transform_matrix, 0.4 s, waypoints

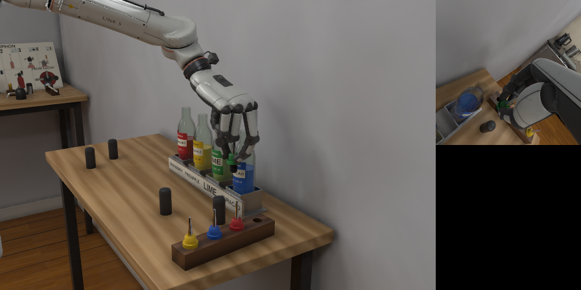R 671 -288 175, -1 -5 -100, 35 -93 4, 15, tips 22 46 177, 34 81 178, 9 84 178, -14 58 82, -31 58 74. Base. Camera 91 -1099 507, 53 80 -30, 83 -55 -1
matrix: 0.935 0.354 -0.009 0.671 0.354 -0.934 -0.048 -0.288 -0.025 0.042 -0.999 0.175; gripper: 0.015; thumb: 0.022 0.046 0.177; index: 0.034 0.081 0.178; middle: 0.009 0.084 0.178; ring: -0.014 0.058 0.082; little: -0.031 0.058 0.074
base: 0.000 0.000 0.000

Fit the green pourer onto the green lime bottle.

matrix: 0.841 0.540 -0.005 0.675 0.538 -0.839 -0.079 -0.205 -0.046 0.064 -0.997 0.232; gripper: 0.000; thumb: 0.023 0.062 0.173; index: 0.032 0.074 0.176; middle: 0.008 0.075 0.174; ring: -0.015 0.060 0.080; little: -0.031 0.060 0.072
